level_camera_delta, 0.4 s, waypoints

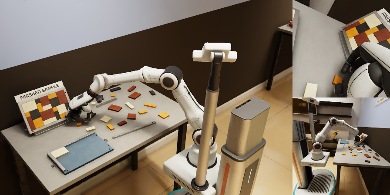R -377 1111 1548, -5 100 0, -99 -5 -15, 17, tips 24 39 155, 24 94 156, 9 61 106, -14 57 94, -30 56 84. Base. Camera 1982, 1 52 86, 100 -2 0

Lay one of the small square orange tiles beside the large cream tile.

R497528498500500500501t500500500i500499500m500500500r500500500l501500500 B500500500
